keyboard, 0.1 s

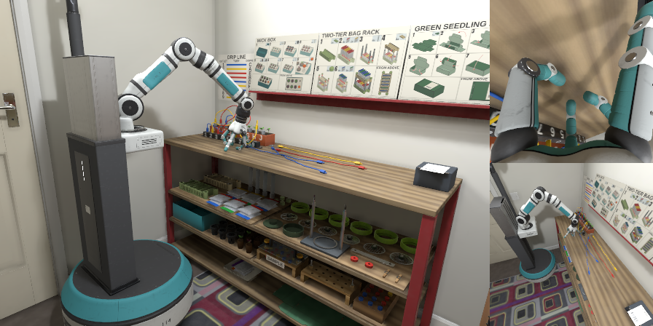R -57 377 1667, -26 96 9, -77 -26 58, 40, tips 0 -28 133, 112 -36 130, 17 23 133, -17 22 133, -113 -37 129. Base. Camera 1173, 1 27 96, 100 -2 0

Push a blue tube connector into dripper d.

> a7 s8 x1 little -2 0 -3
